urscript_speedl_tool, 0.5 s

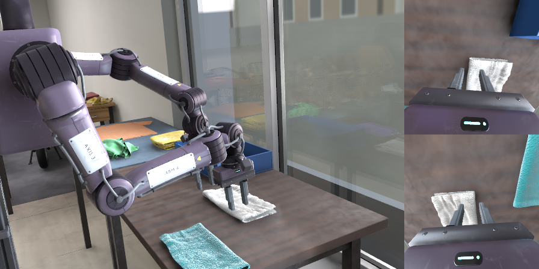R 64 489 1086, 8 100 4, -88 9 -46, 36. L -28 489 1257, 8 100 5, 88 -9 46, 36. Base. Camera 544, -2 25 97, 100 8 0

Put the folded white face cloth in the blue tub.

speedl(in_tool([0.000, -0.011, 0.067, 0.07, -0.01, -0.01]), a=5) # right
rq_move(172) # right
speedl(in_tool([0.001, 0.009, 0.068, -0.07, -0.01, -0.01]), a=5) # left
rq_move(172) # left
set_base([0.000, 0.000, 0.000])
